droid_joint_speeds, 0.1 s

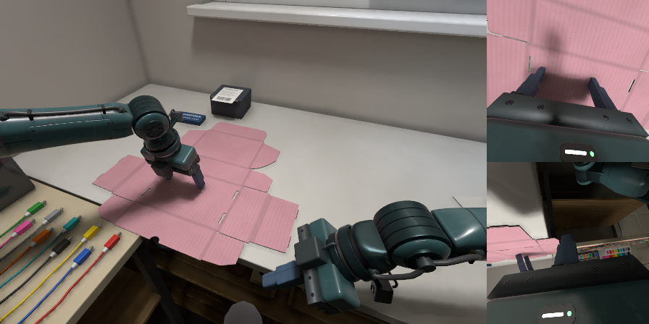R joints 83 59 -104 142 -105 35 -4, 277 -46 36, 4 71 -70, -100 6 0, 0. L joints 93 38 -102 96 82 -67 38, 531 147 17, 25 -10 -96, -37 -93 0, 83. Torso joints 245. Base. Head 0 40. Camera 112 0 423, 77 0 -64, 0 -100 0

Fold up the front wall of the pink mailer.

[0.00, 0.00, 0.00, 0.00, -0.01, 0.00, 0.01, 1.00, -0.02, -0.26, 0.03, 0.11, -0.14, -0.10, 0.54, 0.25, 0.000, 0.000, 0.000, 0.00, 0.00, 0.00]
